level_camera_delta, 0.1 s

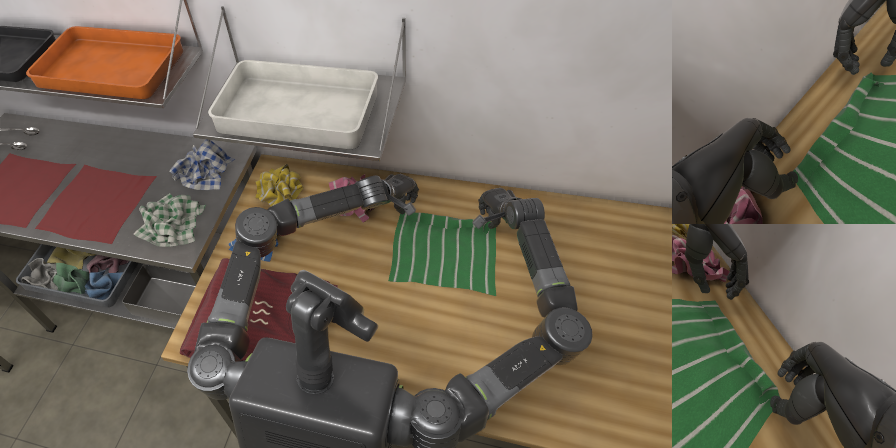R 291 1238 985, -4 98 18, -21 -18 96, 30, tips 15 25 124, 21 69 125, 4 69 125, -12 70 122, -28 72 109. L 76 1238 1052, 12 98 15, -60 19 -78, 29, tips 15 -25 125, 21 -69 125, 4 -69 125, -12 -69 122, -28 -71 110. Base. Camera 1293, -8 78 63, 99 10 0

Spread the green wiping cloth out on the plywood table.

R500488492496509499506t500497500i500503500m500503500r500503500l500503500 L499487490497491502505t500502500i500499500m500497500r500498500l500498500 B500500500
